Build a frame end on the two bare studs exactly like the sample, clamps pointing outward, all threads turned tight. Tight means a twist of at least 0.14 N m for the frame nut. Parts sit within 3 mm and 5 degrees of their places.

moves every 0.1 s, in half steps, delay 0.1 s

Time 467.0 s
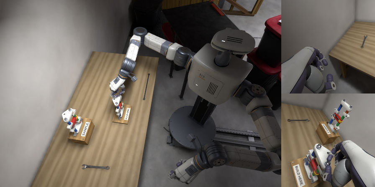C556 R454743407503599485414495450007t514531606i518562610m506545563r490541556l478541551e489707509 L528721292472593523571504571014t517474607i517432608m506457574r490460566l478461560e639703296

Rt501500500i499503499m500499503r500500502l501500502
Rt502501500m500500506r500500504l501498503
Rt503500500i500500499m500500506r500499503l501499505
Ri500499499m500500506r500499506l500499503
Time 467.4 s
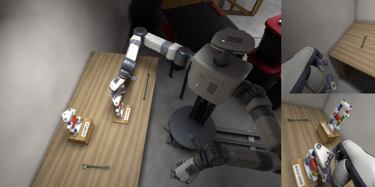C556 R454743407503599485414495450008t515531606i517564609m506544567r490541559l478539554e489707509 L528721292472593523571504571014t517474607i517432608m506457574r490460566l478461560e639703296

Rm500499505l500500502
Rt501500500m500499504r500500504l500500502
Rm500500502r500500502
Rm500500502r500500502l501500502
hold
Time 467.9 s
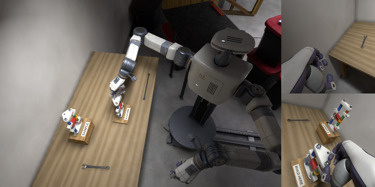C556 R454743407503599485414495450008t517531606i518564608m506543573r490540565l478539558e489707509 L528721292472593523571504571014t517474607i517432608m506457574r490460566l478461560e639703296

Rt500498500i500502500l500500502
R498490502
R498476502t500498500l500500501
R496460500500494500500
R492452498500488498500
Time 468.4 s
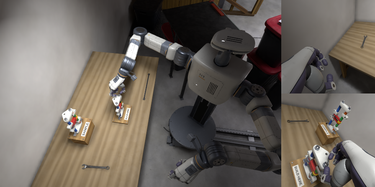C556 R454739408503599485414495449011t517529606i518566608m506543574r490540566l478539560e489707509 L528721292472593523571504571014t517474607i517432608m506457574r490460566l478461560e639703296

R490458484500480500500
R491474468500474500500
R495486456500470500500
R495490454498468500500
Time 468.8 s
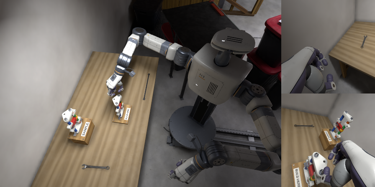C556 R452732404505599485422495437011t517528606i518566608m506543574r490540566l479539560e487706506 L528721293472593523571504571014t517474607i517432608m506457574r490460566l478461560e639703296

R495496456498468500500
R495502458498472500500
R497518468500478500500
R500532478500486500500
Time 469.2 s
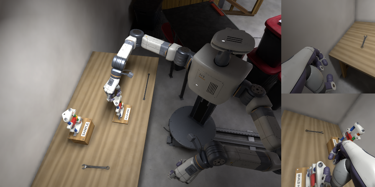C556 R451732395508599486437494423011t517528606i518566608m506543574r490540566l479539560e483704500 L528721293472593523571504571014t517474607i517432608m506457574r490460566l478461560e639703296

R500534492500494500500
R500524498
hold
hold
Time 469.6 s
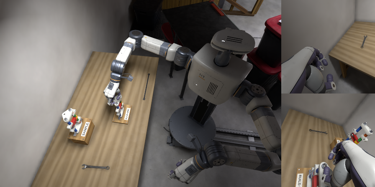C556 R451738393509599487440495420011t517528606i518566608m506543574r490540566l479539560e482705498 L528721293472593523571504571014t517474607i517432608m506457574r490460566l478461560e639703296

hold
R500510498500494500500t500501499i500498499
R500520498500490500500t501505498i501495497m500500498r500500499l500500499
R500526498t500503499i500497499m500500499r499500500l501500500
R500524498t501506498i501494498m500500498r500501498l500500498
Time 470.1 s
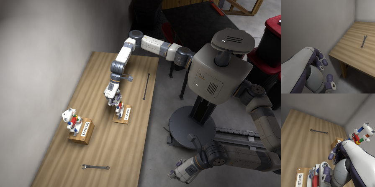C556 R451739393509599487443495418009t518530605i518564607m506543574r490540566l479539559e482706498 L528721292472593523571504571014t517474607i517432608m506457574r490460566l478461560e639703296

R500516500t500498501i500502501m500500501r500500501l500500501
Rt500502500i500498500m500501500r500500499l500500499
Rt499497502i499503502m500500502r500500501l500500501
R500500500500498500500
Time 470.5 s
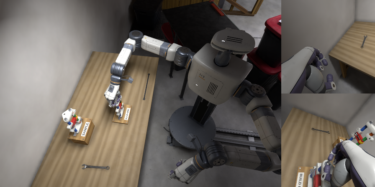C556 R451743393510599487444495417005t518533605i518561607m507544573r490540565l478539559e483706499 L528721292472593523571504571014t517474607i517432608m506457574r490460566l478461560e639703296

Rt500498501r500500501
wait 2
Rt500505500i501495500
R498498498
R498498498500502500500i501495500
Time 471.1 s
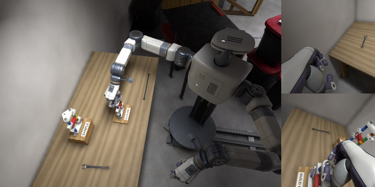C556 R451743393510599487445495417004t518533606i518561608m507543574r490540566l478539559e482706498 L528721292472593523571504571014t517474607i517432608m506457574r490460566l478461560e639703296

R500498500500504502500t500498500i500495500
R500500500500512502500i500495500
R500500500500522500500t500502498i500496498m500500499
R502502502500530498500t501511494i502490493m500500497r500500497l501500498
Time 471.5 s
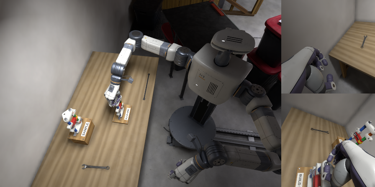C556 R451742392508599487440494420003t517532607i518557609m507543574r490540566l478539559e482706498 L528721292472593523571504571014t517474607i517432608m506457574r490460566l478461560e639703296

R502502502500532500500t502518490i503485488
R500500502500532500500t503518489i504483487m500500497r500500497l501501497
R500500502500532500500t503520489i504480486m500500497r500500497e498490492
R500502500500532500500m500500497r500500497l501500498
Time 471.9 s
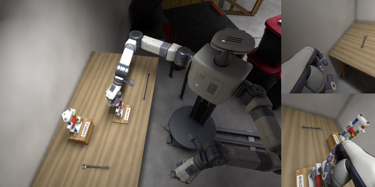C556 R451743393506599485426494433001t517534606i519558609m507543571r490540563l479539557e482706498 L528721292472593523571504571014t517474607i517432608m506457574r490460566l478461560e639703296

R500502502500530500500m500500497r500500497l500500498
R500502502500520500500t505519488i504480485m500500497r500500497l500500498
hold
Rm500500497r500501497l500501498
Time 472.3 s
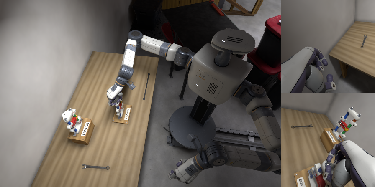C556 R451742393503599484415494448001t514534606i519558609m507543568r490540560l479540554e481705496 L528721292472593523571504571014t517474607i517432608m506457574r490460566l478461560e639703296

hold
hold
R498502504502516498500t507519488m500501498r500501499l500501498
R498502504500530500500
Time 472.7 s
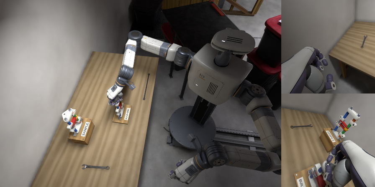C556 R451742392503599484414494449001t514534606i518558609m507543565r490541557l478541552e481704495 L528721292472593523571504571014t517474607i517432608m506457574r490460566l478461560e639703296

R498502504500526500500
Rt508520488m500501499r499501499
hold
hold
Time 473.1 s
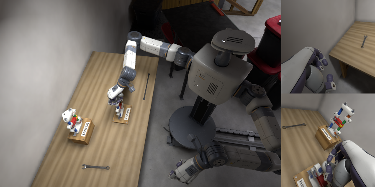C556 R451742392500599484408494461002t513534606i518558609m507544563r490542556l478542551e480704494 L528721292472593523571504571014t517474607i517432608m506457574r490460566l478461560e639703296

R498500502500500500500
hold
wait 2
Rt506512494i502487492
R498502504t501502499i500497499
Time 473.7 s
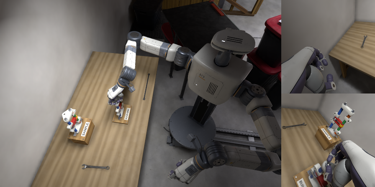C556 R451742392500599484408494460002t513534606i518558610m507545563r490542556l478542551e480704494 L528721292472593523571504571014t517474607i517432608m506457574r490460566l478461560e639703296

R498504504t500498500i500502500
Rt500496500i500504500
R498504504502500498500t500495501i500505500
Rt500497500i500504500
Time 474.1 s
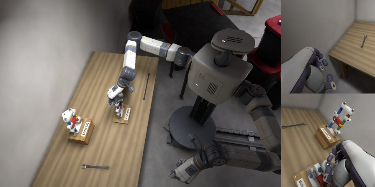C556 R451743393501599484408494461008t513531607i518562610m507545563r490542556l478542551e480704494 L528721293472593523571504571014t517474607i517432608m506457574r490460566l478461560e639703296

R502498498500500500500t502500500i500503499m500499504r500500503l500499503
R502498498t503501500i500501499m500499506r500499504
Rt503501500i500500499r501497504l501498506
Rm500500506r500499505
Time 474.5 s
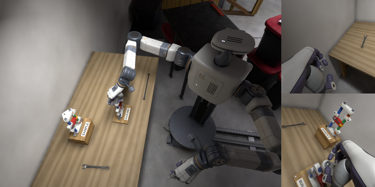C556 R451743393501599484408494461009t515530607i518564609m507544567r490541559l478541553e480704494 L528721292472593523571504571014t517474607i517432608m506457574r490460566l478461560e639703296

Rm500500506l500500503
Rt501500500r500500504l500500502
Rr500500502l500500502
Rr500500502l501499502
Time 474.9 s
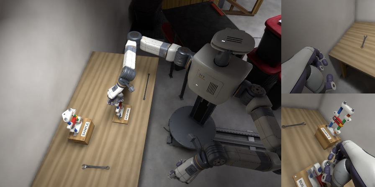C556 R451743393501599484408494461008t517530607i518564608m507544574r490540565l478539559e480704494 L528721292472593523571504571014t517474607i517432608m506457574r490460566l478461560e639703296

Rr500500502
Rt500497500i499503499
R500490500t499488501i498512499
R500476504
R504456514t499491501
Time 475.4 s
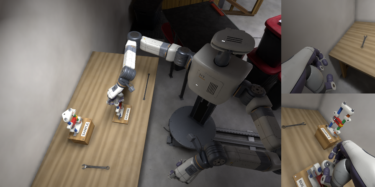C556 R451741393501599484408494461022t516521607i516573608m507544574r490540566l479539559e480704494 L528721292472593523571504571014t517474607i517432608m506457574r490460566l478461560e639703296

R512446526t500496499
R535444537
R557452545
R569460549
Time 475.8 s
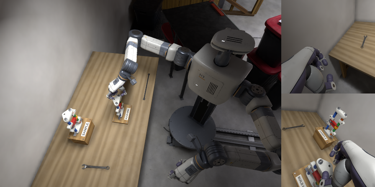C556 R456731399500599484408494461027t517518607i516576607m507544574r490540566l479539559e482703497 L528721292472593523571504571014t517474607i517432608m506457574r490460566l478461560e639703296

R571464549
R561470541
R551476533
R536484523
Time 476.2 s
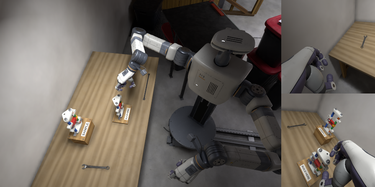C556 R469724408500599484408494461027t517517606i516576607m507544574r490540566l479539559e486704505 L528721293472593523571504571014t517474607i517432608m506457574r490460566l478461560e639703296

R524490516
R512494508
hold
hold
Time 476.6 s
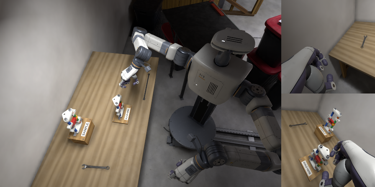C556 R473722411500599484408494461027t517517606i516576607m507544574r490540566l479539559e488704507 L528721292472593523571504571014t517474607i517432608m506457574r490460566l478461560e639703296

hold
hold
hold
hold
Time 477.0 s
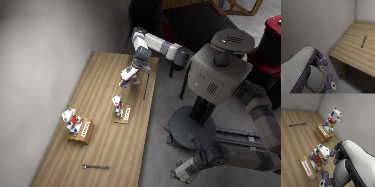C556 R473722411501599484408494461027t517517606i516576607m507544574r490540566l479539559e488704507 L528721292472593523571504571014t517474607i517432608m506457574r490460566l478461560e639703296

hold
hold
hold
hold
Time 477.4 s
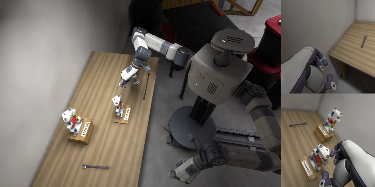C556 R473722411501599484408494461027t517517606i516576607m507544574r490540566l479539559e488704507 L528721292472593523571504571014t517474607i517432608m506457574r490460566l478461560e639703296

done
